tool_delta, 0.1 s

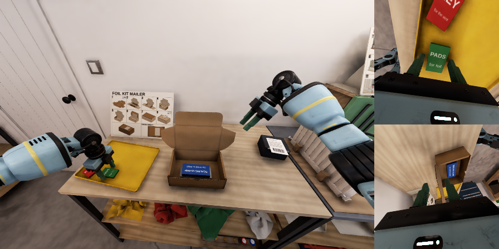R 255 316 450, -51 86 -3, -7 -7 -99, 40. L -380 528 363, 1 100 0, 15 0 99, 58. Base. Head 5 35. Camera 1402, 0 57 82, 100 0 0

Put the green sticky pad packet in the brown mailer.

R500500500500500500500 L500500505500500500460 B500500500
